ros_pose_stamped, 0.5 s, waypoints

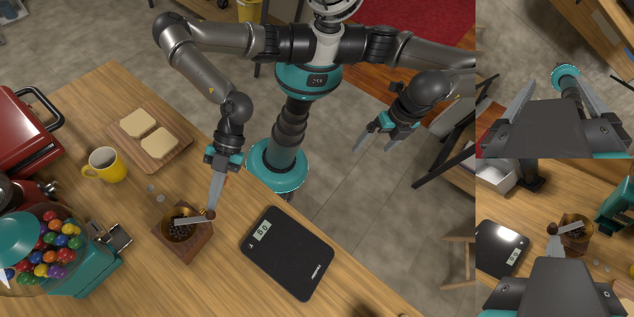R 499 -337 175, 65 -26 -71, -35 -94 2, 0. L 344 103 160, 0 0 -100, 0 -100 0, 80. Camera 701 -304 746, -49 5 -87, 4 100 3
right_pose: {position: {x: 0.4993, y: -0.3366, z: 0.1750}, orientation: {x: 0.912, y: -0.160, z: 0.371, w: 0.076}}
right_gripper: {position: 0.0000}
left_pose: {position: {x: 0.3440, y: 0.1029, z: 0.1598}, orientation: {x: -1.000, y: 0.000, z: 0.000, w: 0.000}}
left_gripper: {position: 0.0800}

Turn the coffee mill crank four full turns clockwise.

right_pose: {position: {x: 0.6113, y: -0.3726, z: 0.1752}, orientation: {x: 0.910, y: -0.158, z: 0.375, w: 0.076}}
right_gripper: {position: 0.0001}
left_pose: {position: {x: 0.3441, y: 0.1028, z: 0.1599}, orientation: {x: -1.000, y: 0.000, z: 0.000, w: 0.000}}
